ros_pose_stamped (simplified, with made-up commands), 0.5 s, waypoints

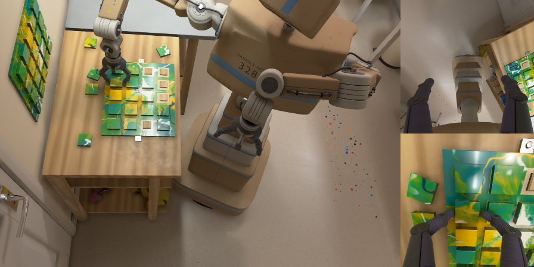R 160 -559 33, 0 0 -100, -42 91 0, 53, tips 0 -35 146, 0 35 146. L 346 -3 295, 0 0 -100, 0 -100 0, 126, tips 0 75 146, 0 -74 147. Base. Camera 892 -63 1328, -45 -6 -89, -38 92 14
right_pose: {position: {x: 0.1599, y: -0.5594, z: 0.0334}, orientation: {x: -0.215, y: 0.977, z: 0.000, w: 0.001}}
right_gripper: {position: 0.0531}
right_thumb: {thumb_x: 0.0000, thumb_y: -0.0345, thumb_z: 0.1463}
right_index: {index_x: 0.0000, index_y: 0.0352, index_z: 0.1465}
left_pose: {position: {x: 0.3465, y: -0.0030, z: 0.2952}, orientation: {x: -1.000, y: 0.000, z: 0.001, w: 0.001}}
left_gripper: {position: 0.1261}
left_thumb: {thumb_x: 0.0000, thumb_y: 0.0746, thumb_z: 0.1460}
left_index: {index_x: 0.0000, index_y: -0.0741, index_z: 0.1465}
base: {forward: 0.0000, left: 0.0000, turn_left: 0.000}

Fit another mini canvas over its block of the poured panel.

right_pose: {position: {x: 0.1610, y: -0.6188, z: 0.0558}, orientation: {x: -0.105, y: 0.995, z: -0.002, w: -0.001}}
right_thumb: {thumb_x: 0.0000, thumb_y: -0.0347, thumb_z: 0.1463}
right_index: {index_x: 0.0000, index_y: 0.0345, index_z: 0.1469}
left_pose: {position: {x: 0.3463, y: -0.0028, z: 0.2954}, orientation: {x: -1.000, y: 0.000, z: 0.002, w: 0.001}}
